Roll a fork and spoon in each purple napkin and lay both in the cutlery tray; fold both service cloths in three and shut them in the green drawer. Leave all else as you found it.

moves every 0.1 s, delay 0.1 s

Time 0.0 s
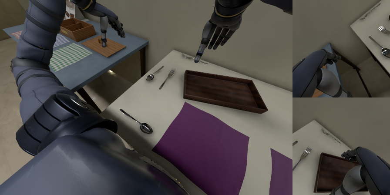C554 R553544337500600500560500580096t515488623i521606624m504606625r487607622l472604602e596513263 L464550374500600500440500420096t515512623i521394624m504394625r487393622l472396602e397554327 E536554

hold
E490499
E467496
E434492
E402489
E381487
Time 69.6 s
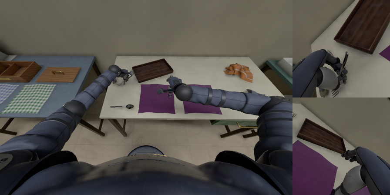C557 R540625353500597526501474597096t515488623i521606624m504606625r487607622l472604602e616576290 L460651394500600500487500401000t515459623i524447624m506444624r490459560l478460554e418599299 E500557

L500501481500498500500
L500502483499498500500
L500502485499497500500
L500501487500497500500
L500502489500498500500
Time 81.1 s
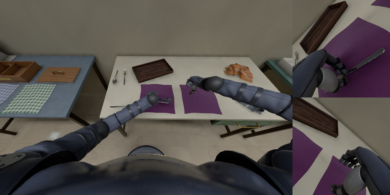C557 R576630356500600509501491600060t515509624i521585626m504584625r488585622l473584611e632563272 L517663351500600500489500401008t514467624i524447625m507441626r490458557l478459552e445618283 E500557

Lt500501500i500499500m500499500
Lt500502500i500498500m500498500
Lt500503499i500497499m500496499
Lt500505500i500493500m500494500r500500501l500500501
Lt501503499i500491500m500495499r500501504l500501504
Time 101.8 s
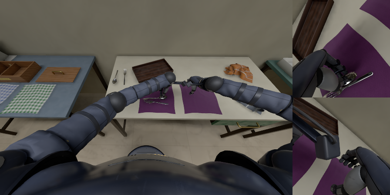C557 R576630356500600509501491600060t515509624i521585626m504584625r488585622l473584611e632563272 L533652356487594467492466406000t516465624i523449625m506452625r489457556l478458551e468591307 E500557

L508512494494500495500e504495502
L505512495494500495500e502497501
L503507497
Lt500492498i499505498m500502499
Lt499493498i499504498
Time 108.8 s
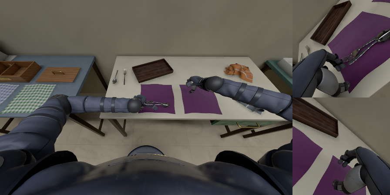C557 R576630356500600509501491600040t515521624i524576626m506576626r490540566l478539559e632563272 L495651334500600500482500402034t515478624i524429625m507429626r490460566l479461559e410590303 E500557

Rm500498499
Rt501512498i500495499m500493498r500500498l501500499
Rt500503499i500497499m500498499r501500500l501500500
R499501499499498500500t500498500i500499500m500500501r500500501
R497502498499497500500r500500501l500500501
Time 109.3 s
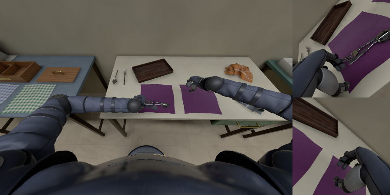C557 R576630356500600509500491600027t515527623i524570625m506570624r490540565l479539559e632563272 L495651334500600500482500402034t515478624i524429625m507429626r490460566l479461559e410590303 E500557

R495504496499497500500
R493506493498497500500
R491508490498497500500
R488509489498496500500
R486511487498496500500
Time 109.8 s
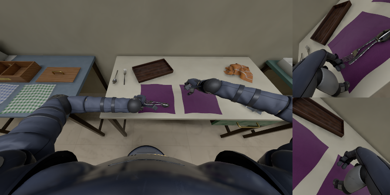C557 R572633352500600505494495600033t515523624i524571625m506571626r490540566l479539560e632564272 L495651334500600500482500402034t515478624i524429625m507429626r490460566l479461559e410590303 E500557

R484514484499497500500
R481516482499497500500
R480517481498497500500
R478518479498497500500
R476520476498497500500
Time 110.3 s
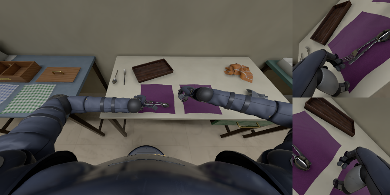C557 R562641343500600502488498599033t515523624i524571625m506571626r490540566l479539560e630568273 L495651334500600500482500402034t515478624i524429625m507429626r490460566l479461559e410590303 E500557

R474522474498497499500e491515507
R474522475499497499500e490515508
R484513485500498500500e494510504
R495504495e499504500
R500500500
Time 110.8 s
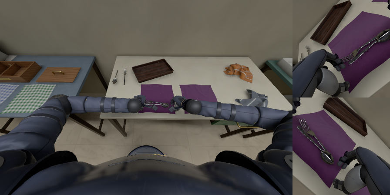C557 R551651332500600500483500599033t515523624i524571625m506571626r490540566l479539560e626576276 L495651334500600500482500402034t515478624i524429625m507429626r490460566l479461559e411590303 E500557

hold
hold
hold
R500508500500502500500t500503500i500499500m500498500 L498509500500499500500t500496499i500501499m500502499
R500517501500505500500t501512498i499494499m500494498r500500498l500500498 L496517501500497500500t501488498i500505499m499506498r500500499l500500499
R499519500500506500500t500504499i500498499m500498499r500500499l501500500 L496518501500497500500t500496500i500501500m500502500r501500500l501500500
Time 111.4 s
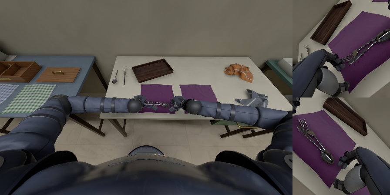C557 R551652332500600500484500599032t515523624i524571625m506571626r490540566l479539560e625577276 L495653334500600500483500401033t515477624i524429625m507429625r490460566l479461559e410590302 E500557

R499516501500506500500t501512497i500494499m500494498r500500498l500500499 L497516501500497500500t501489498i499505500m500505499r500499498l500500499
R500513500500506500500t500500501i500500501m500499500r500500501l500500501 L498513500500497500500t499504501i500500501m500500501r500500501l500500501
R500511500500506500500t500507499i500496500m500496500r500500499l500500499 L498511499500497500500
R500509500t499492502i500502501m500503502r500500501l500500501 L499509500m500498501
R500507500m500503501r500500501 L500508500e502501501
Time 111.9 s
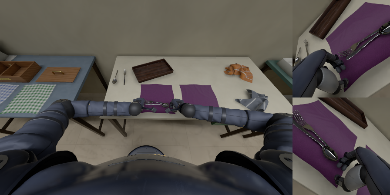C557 R551661332500600500496500600017t516533623i523565625m506565624r490540565l478539559e622583277 L493661334500600500489500401023t515471624i523433626m506433625r490460566l479461560e411595299 E500557

R499506499 L500506500t500501500
R500505499 L500504500
R500504500i500501500l501500500 L500504500
L500503500
R500501500
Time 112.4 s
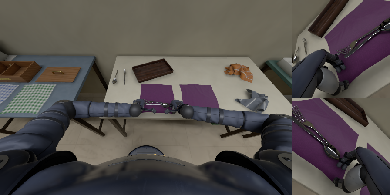C557 R551664332500600500496500600026t515526624i523567626m506568625r490540566l478539560e621585277 L493664334500600500489500401026t515474624i524432626m506432625r490460566l479461560e412595299 E500557

hold
hold
R500500501i500499500 Li500501500
R500500502t501509498i500495499m500496499r500500499l500500499 L500500501t501492499i500505499m500504499r500500499l500500499
R500500502t502519495i499491497m500492497r500500497l500500497 L500500502t502482495i499510497m500509497r500500497l501500497
R500500502t503527491i498487496m500488496 L500500503t503474491i498514496m499513495
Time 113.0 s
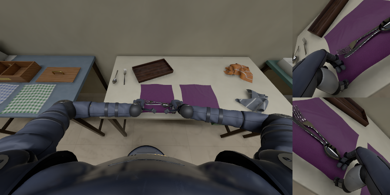C557 R551664332500600500496500600019t515531623i523564625m506566624r490540565l479539559e621585277 L493664335500600500489500401020t515470624i524435625m506434625r490460566l478461559e412595299 E500557

R500500503t502521492i499489497m500490496r500500497l501500497 L501500503t502478491i498511496m499511495r500500497l501499497
Rt501509497i500494499m500494499r500500497l501501498 L501500502t501490496i499506498m500506498r500500497l501500497
R499499502t498486506i501502502m500503504r500500503l500500503 L500500502t498513507i502497503m501496505r500500503l500500503
R499499502t498489506i501502502m500502504 L500499502t499512507m501497505
R500500502t499493505i501500502m500500503 L500499503t499508505i501500502m500500503
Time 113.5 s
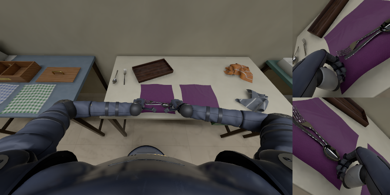C557 R551664334500600500496500600000t516542622i523558624m506557624r490540564l479539557e620585277 L493664336500600500489500401000t516458622i523442625m506443624r490460564l479461558e413595300 E500557

R500500502t500501502i500497501m500496501 L500500503t500497501i500504500m500504500l500500501
R500500503t500505500i500495500m500495500 L500500502t500494500i500506500m500505500
Rt500506500i500494500m500494500 L500500502t500494500i500506500m500505500
R500500501t500506500i500494500m500494500 Lt500494500i500506500m500505500
Rt500505500i500494500m500494500 Li500506499m500505500
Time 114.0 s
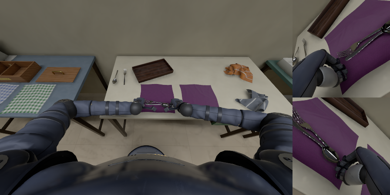C557 R551664335500600500496500600000t515542625i524553626m506552626r490540566l479539559e620585278 L493664337500600500489500401000t515458625i524447626m506448626r490460566l479461560e413595300 E500557

Rt500505499i499496499m500497499 Lt500495499i499503499m500502499
Rt501517494i497491496m499490495r500500499l500500499 Lt501483494i497510496m499509496r500499498l500500499
Rt503528488i496486494m498486492r500500497l501500497 Lt503472488i495514494m498513493r500500497l500500497
Rt504532485i495484493m498484491 Lt503468485i495516493m498516491r500500497l501500497
Rr500500497l501501497 Lr500500497
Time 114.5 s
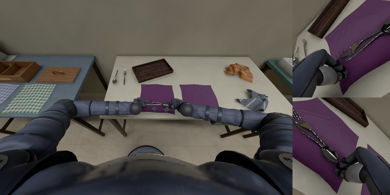C557 R551664335500600500496500600000t516546625i526548625m507548625r490540564l479539557e620585278 L493664337500600500489500401000t516456625i523449626m508451625r490460564l479461558e413595300 E500557

Rr500500497 Li496517492r500500497l501499498
Rl500500498 Lr500500497l500500498
Rr500500497l500500498 Lt503470486i495516493r500500497l500500498
Rl500500498 Lr500500497l500500498
Rr500501497l500501498 Ll500499498
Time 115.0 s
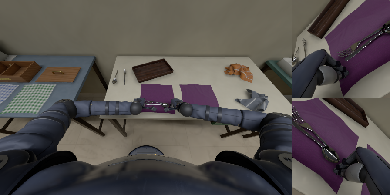C557 R551664335500600500496500600000t516549624i526547625m506547625r490540560l479540554e620585278 L493664337500600500489500401000t515452624i524451625m506452625r490460559l479460554e413595300 E500557

Rl500501498 Lt500504500i500499500m501497500r499499499
Lr499499502l500500502
Rr499501499l500501499 Lt500504499i501499500m500497501r500500505l500501504
Rl500501499 Lt500499498i501500500m499499500r500500505l500501504
Rr500501499 Lt500499499i501499500m499499501
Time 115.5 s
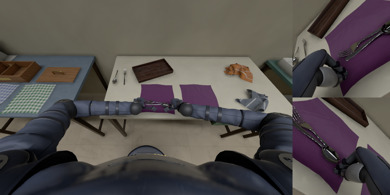C557 R551664335500600500496500600000t516549624i526547625m506547625r490541557l478541551e620585278 L493664337500600500489500401000t515457624i524451625m506450625r490460562l478460556e413595300 E500557

Rr500502499 Lt500498499l501500501
Lm500499501r500500499l501500500
Lr500500499
hold
Li501497501
Ll500500499
Lt500499499
Lt500499499m499498501
Li501497501r500499499
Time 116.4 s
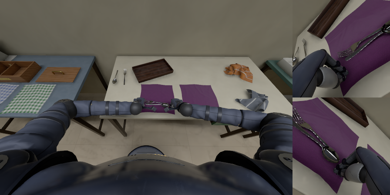C557 R551664335500600500496500600000t516549624i526547625m506547625r490543556l478542551e620585278 L493664337500600500489500401000t515457623i525450626m505451625r490460562l479461556e413595300 E500557

R500498499t502521490i494490495m499491494r500500501l500500501 L499498500t499502500i502493502m499496501
R500495498t500499498i498504500m501508499r500500503l501498504 L499495500t499513502i501486502m500487502r500500502l500500501
R500495497t499477501i500523502m501523501r500499505l501498506e502495501 L499495500t500524501i500480500m500481501r500501503l500500502
R500497494t499470501i499524500m499526501r500498505l501498506 L499497499t500524500i501480499m501482499r500501503
R500499491t498472502m501520501l500499504 Li499485498m501485499r500500502l500500502
